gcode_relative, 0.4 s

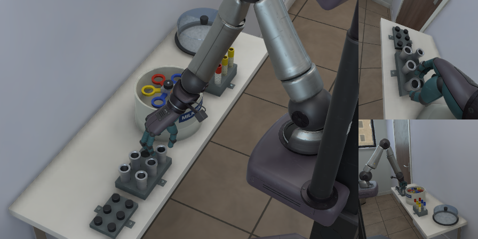R 426 160 86, -1 0 -100, 49 87 0, 43, tips 15 18 124, 24 76 125, 6 76 125, -10 40 66, -22 40 59. Base. Camera -320 1060 1365, 43 -56 -71, -80 -60 0

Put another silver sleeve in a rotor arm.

G91 G1 X-0.2 Y0.2 Z-4.9 A0.0 B0.0 C0.0 S26.6
M100 (thumb) 0.0 5.5 0.0
M100 (index) 0.0 -6.9 0.0
M100 (middle) 0.0 -6.9 0.0
